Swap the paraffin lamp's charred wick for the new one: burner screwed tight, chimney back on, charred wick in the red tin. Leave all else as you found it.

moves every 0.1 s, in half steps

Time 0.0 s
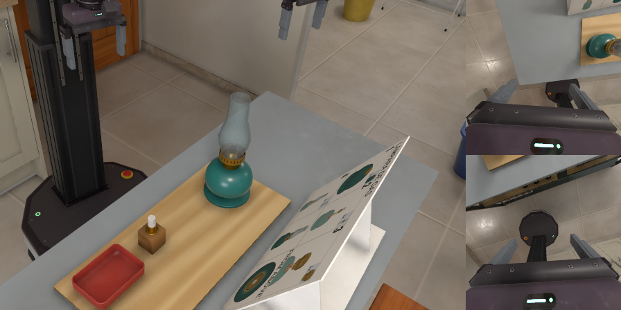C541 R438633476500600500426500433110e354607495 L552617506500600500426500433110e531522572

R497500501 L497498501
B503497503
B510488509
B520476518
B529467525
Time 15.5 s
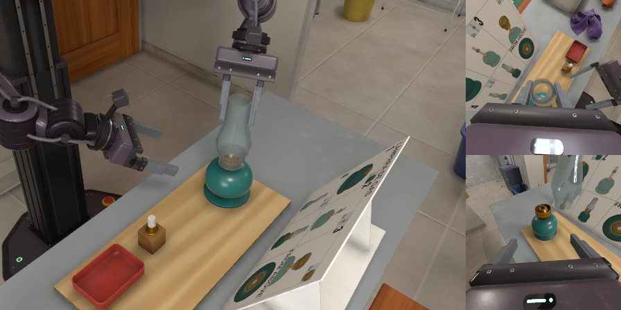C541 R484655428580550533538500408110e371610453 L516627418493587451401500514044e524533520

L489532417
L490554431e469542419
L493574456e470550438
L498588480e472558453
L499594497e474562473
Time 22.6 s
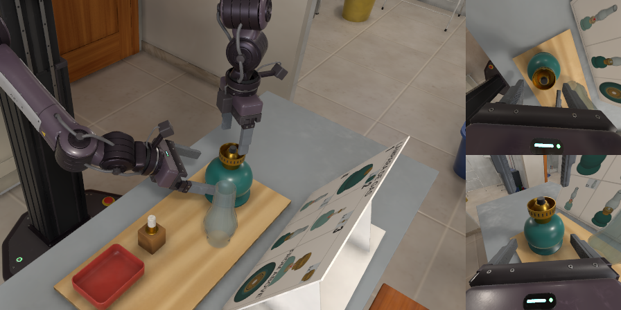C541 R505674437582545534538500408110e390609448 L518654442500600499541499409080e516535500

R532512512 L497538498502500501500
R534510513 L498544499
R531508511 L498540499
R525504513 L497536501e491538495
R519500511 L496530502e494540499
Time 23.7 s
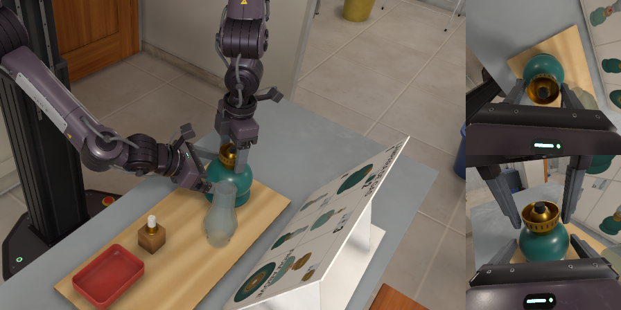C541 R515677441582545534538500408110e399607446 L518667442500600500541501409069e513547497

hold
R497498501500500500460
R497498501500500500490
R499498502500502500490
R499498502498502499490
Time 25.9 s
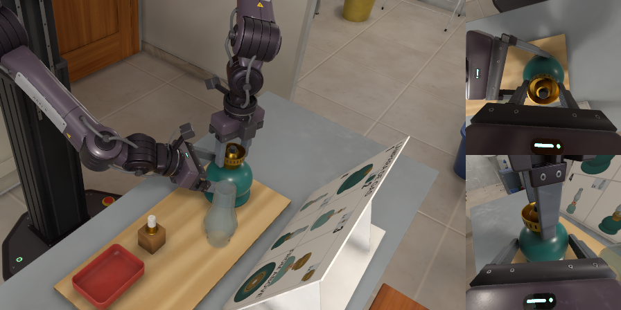C541 R515677441582546534538500407103e399608446 L518667442499600500571500570058e513562506

L497498501501392498500
L497498501501392498500
L497498501501394498500
L497498501501394498500
L497498501503392499500
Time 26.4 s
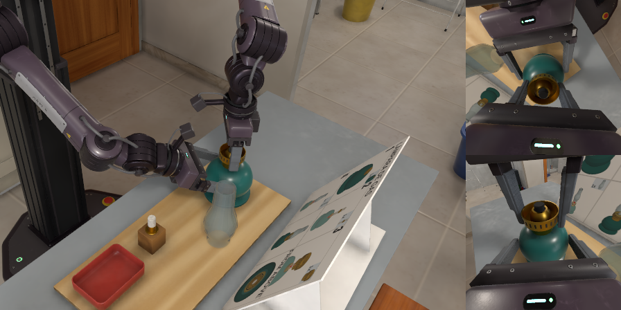C541 R515677441582546534538500407103e399608446 L518667442500600500487500599058e511569510

L497498501502392501500
L497498501502394501500
L497498501502394501500
L497498501502394501500e487514495
L497498501500394500500
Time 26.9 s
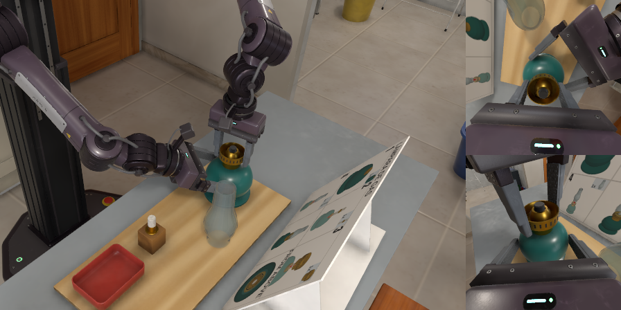C541 R515677441582546534538500407103e399608446 L518667442500600500405500531058e508575512

L497498501500394500500
R501498503500500500500 L497498501500394500500
L497498501500394500500
L497498501500394500500
L497498501500402500510
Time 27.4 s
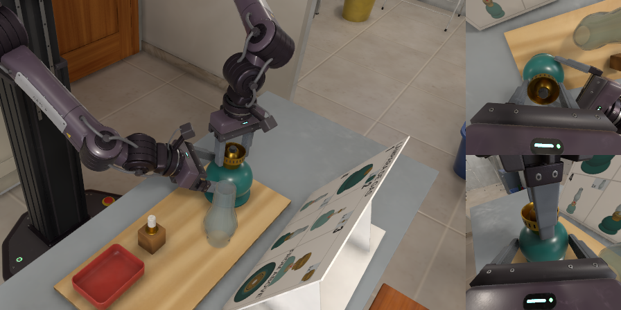C541 R515677441582546534538500407103e399607446 L518667442500600500418500442058e504581513

L497498501500440500500
L497498501500480500500
hold
hold
hold
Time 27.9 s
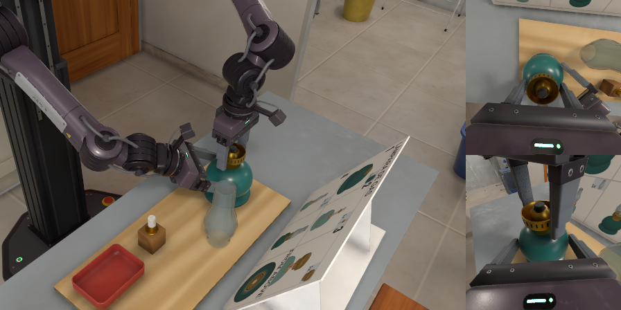C541 R515677440582546534538500407103e399607446 L517667441500600500445500416068e503583513

L499500502500508500500
L499500502500544500500
L499498502500580500500
L501496503500596500500
L498498503500600500500e517474491
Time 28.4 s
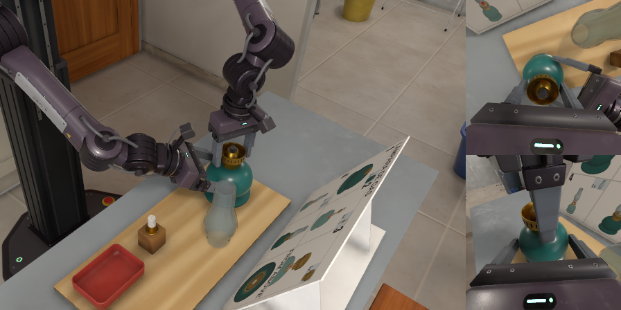C541 R515677440582546534538500407103e399607446 L518667441500600501411500455068e505580512

L498498503500602500500
L499498502500600500500
L499498502500600500500
L499498502500600500500
L499498502500600500500
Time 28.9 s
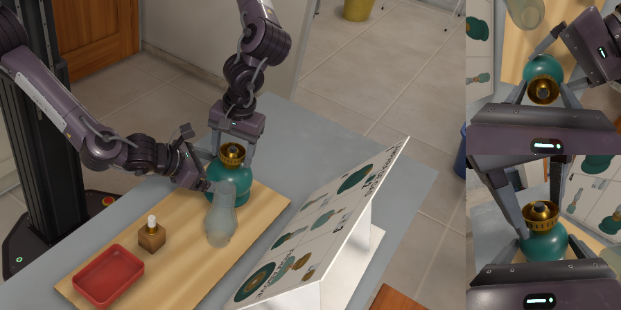C541 R515677441582546534538500407103e399607446 L518667441500600500413500549068e509574511

L499498502499600502500
L499498502499600502500
L499498502500600500500
L498498503500600500500
L497498501500600500500
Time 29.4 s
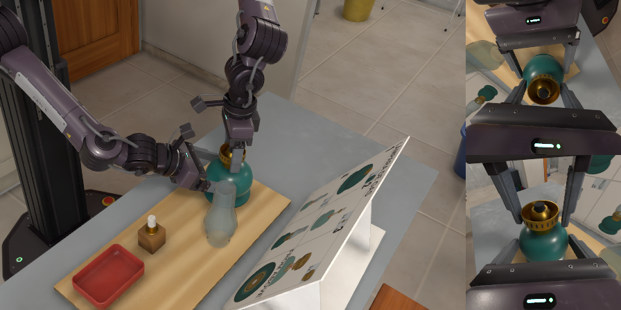C541 R515677441582546534538500407103e399607446 L518667441500600500491499600068e511568509

L499498502500600500500
L499498502498600499500
L499498502498600499500e506472485
L498498503500600500500
L499498502500600500500
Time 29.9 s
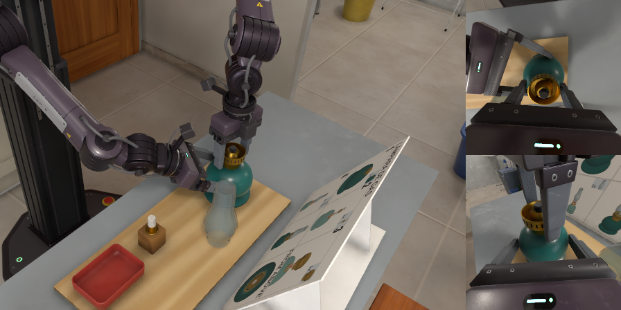C541 R515677440582546534538500407103e399607446 L518667441500600500578500563068e513561506

L499498502500598500500
L499498502499600502500
L499498502500600500500
L497498501500600500500
L497498501500592500500
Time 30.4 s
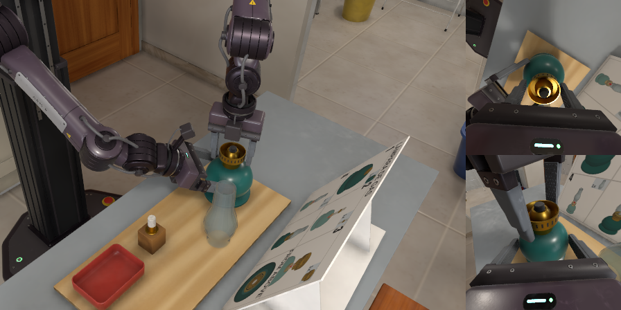C541 R515677441582546534538500407103e399607446 L517667441500600500598500481068e514554502

L499498502500556500500
L500498504500518500500
hold
L499500502500500500477
hold
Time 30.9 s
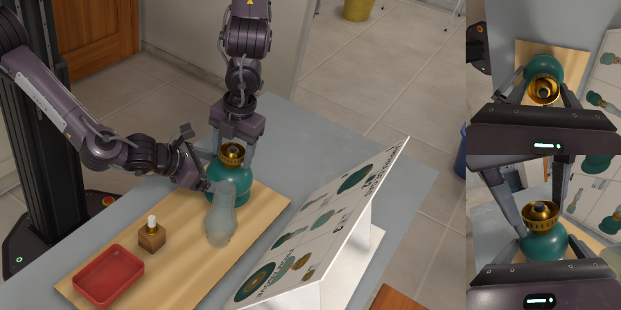C541 R515677441582546534538500408102e399607446 L518667441500600500586500448068e514552501

hold
hold
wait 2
L498498503
hold
hold
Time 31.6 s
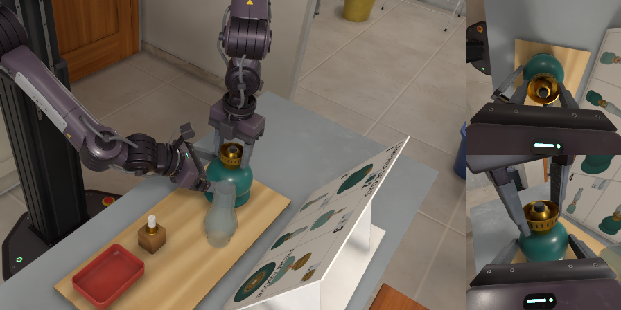C541 R515677441582546534538500408102e399607446 L518667441500600500586500448058e514552501

L498498503500456500500
L498498503500412500500
L498498503500398500500
L498498503500396500500
L496498502500396500500
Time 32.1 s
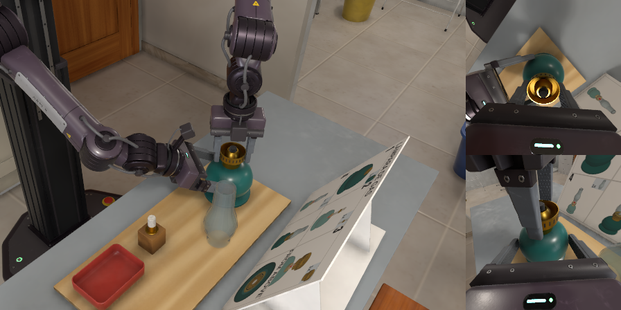C541 R515677441582546534538500408102e399607446 L518667441500600500598500519058e514558504

L495498504500396500500
L495498504500396500500
L495498504500398500500
L493498503500398500500
L495498501500396500500
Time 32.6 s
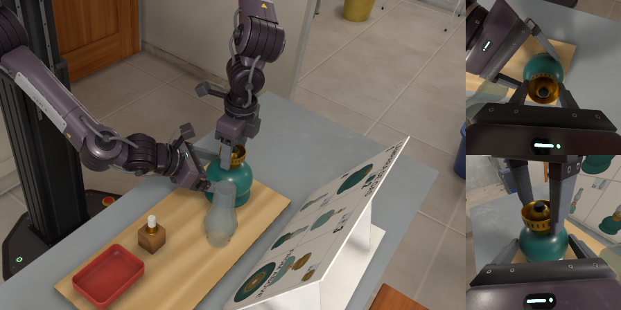C541 R515677441582546534538500408102e399607446 L518667441500600500537500593058e513565508

L495498501500396500500e491518499
L493498500500396500500
L493498500500398500500
L493498500500398500500
L494498499500396500500
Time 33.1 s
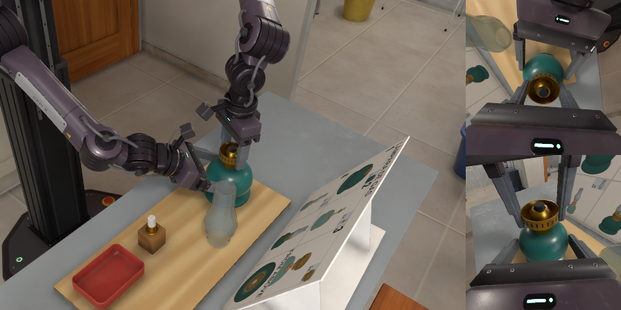C541 R515677441582546534538500408102e399607446 L518667442500600500442500581058e510571511

L494498499500396500500
L494498499500396500500
L495498497500398500500
L495498497500398500500
L497498498500396500500
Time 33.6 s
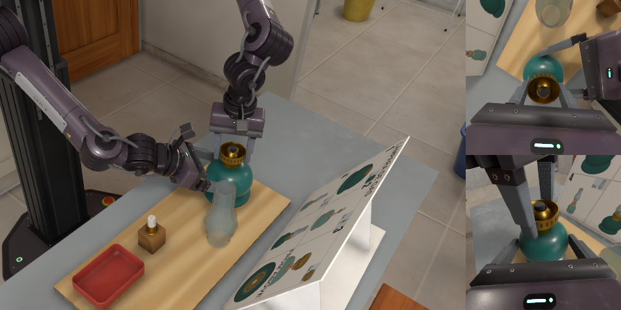C541 R515677441582546534538500408102e399607446 L518667442500600500400500505058e507578513

L497498498500396500500
L498498496500396500500
L498498496500396500500
L499498497500404500510e490510494
L498498499500442500500
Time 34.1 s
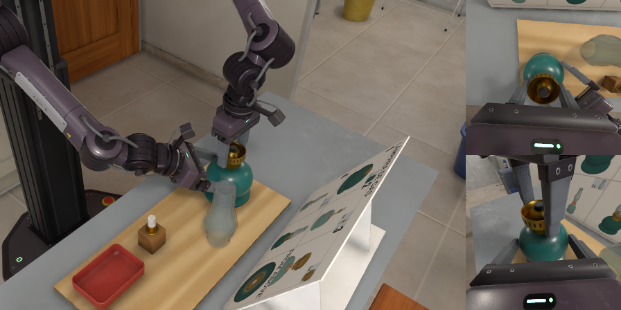C541 R515677441582546534538500407102e399607446 L517667442500600500441500419058e503583513

L498498499500480500500
hold
hold
hold
L499498502500506500500
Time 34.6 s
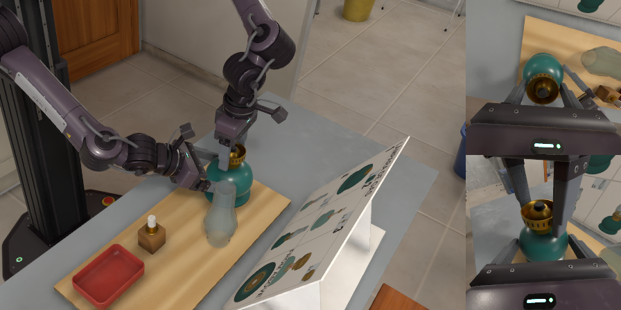C541 R515677441582546534538500407102e399608446 L517667441500600500455500411068e503583513

L499498502500542500500
L499498502500580500500
L499498502498596499500
L499498502498600499500
L499498502500600500500
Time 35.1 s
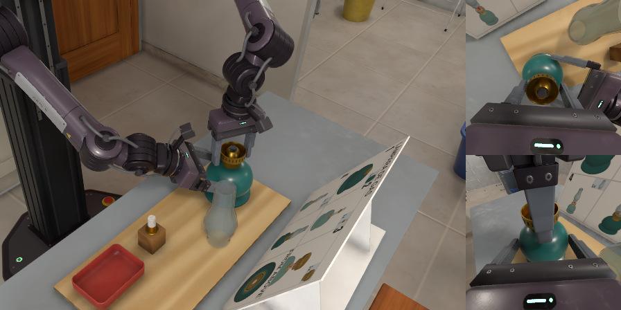C541 R515677441582546534538500407102e399608446 L517667441500600500408500461068e506579513

L499498502500598500500
L499498502500598500500
L499498502500598500500
L499498502500600500500
L499498502500600500500
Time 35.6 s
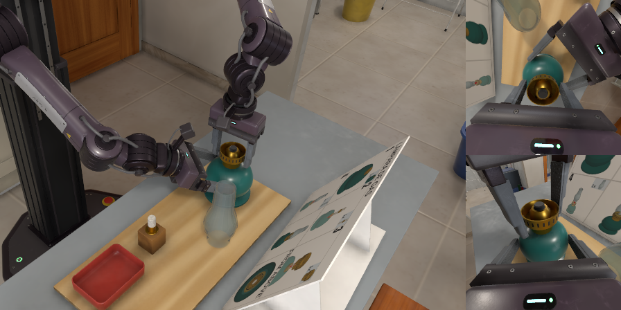C541 R515677441582546534538500407102e399608446 L518667441500600500415500553068e509574511

L497498501500598500500e509474485
L499498502500598500500
L499498502500598500500
L498498503500598500500
L497498501499598502500
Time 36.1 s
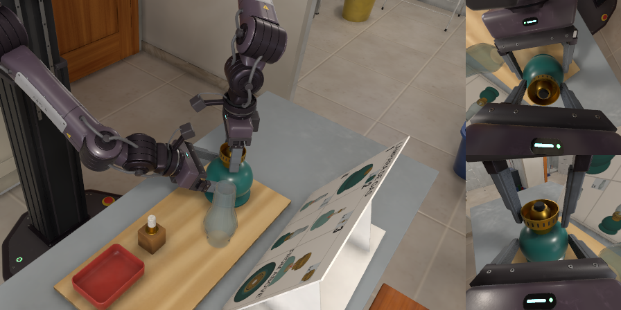C541 R515677441582546534538500407102e399607446 L517667441500600501495499600068e512568509

L499498502499598502500
L499498502500600500500
L499498502498600499500
L499498502498598499500
L498498503500598500500
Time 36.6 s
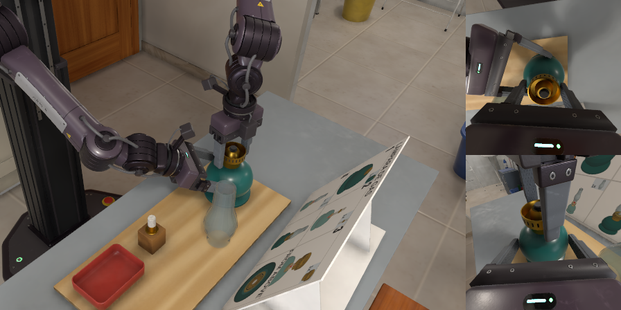C541 R515677441582546534538500407102e399607446 L518667441500600500579500561068e514562506

L497498501500598500500
L499498502500598500500
L499498502500598500500e500470477
L499498502500592500500
L499498502500556500500
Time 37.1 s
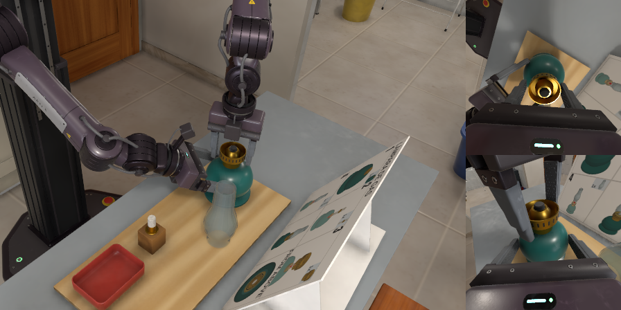C541 R515677441582546534538500407102e399608446 L518667441500600500596500472068e514554502

L498498503499518502500
hold
L499498502500500500477
hold
hold
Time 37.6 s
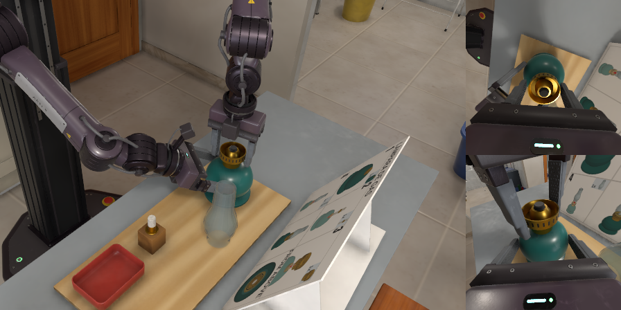C541 R515677441582546534538500407102e399608446 L517667441500600500593500464068e514553502

hold
hold
hold
hold
hold
L496500502500456500500
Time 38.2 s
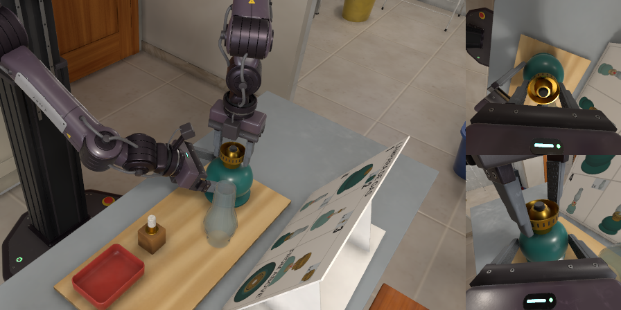C541 R515677441582546534538500408102e399608446 L518667441500600500594500465058e514553502

L496500502500414500500
L496498502500402500500
L496498502500400500500
L495498504500398500500
L495500504500398500500
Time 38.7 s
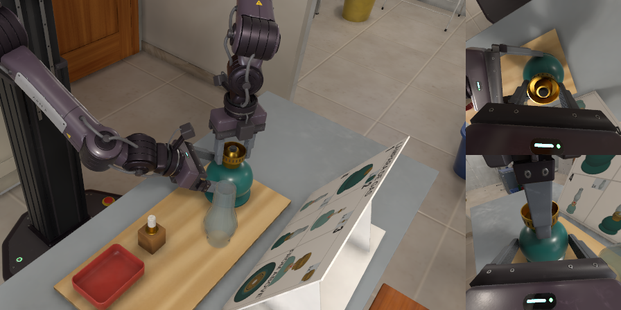C541 R515677441582546534538500408102e399608446 L518666441500600500586500551058e514560506

L493500503500400500500
L493500503500400500500
L493500503500398500500
L493500500500398500500
L493500500502400501500
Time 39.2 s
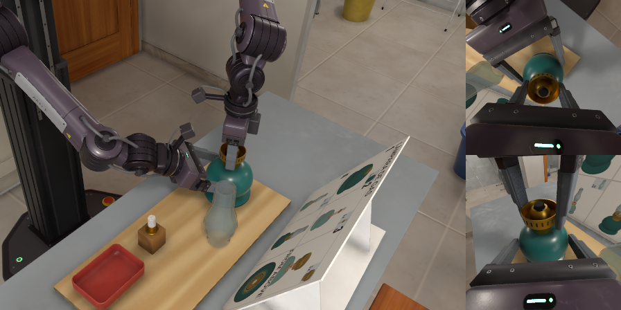C541 R515677441582546534538500408102e399608446 L518666442500600500506500600058e512567509

L493500500502400501500
L493500500500400500500
L493500500500400500500
L494500499499398502500
L494500499499398502500
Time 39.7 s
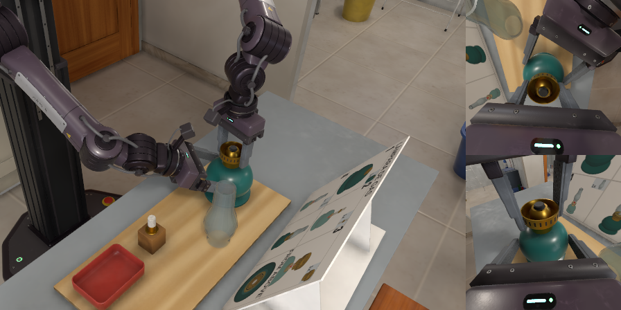C541 R515677441582546534538500408102e399608446 L518666442500600500422500562058e509574511

L494500499500400500500e489514496
L495500497500400500500
L495500497500398500500
L495500497498398499500
L495500497498400499500
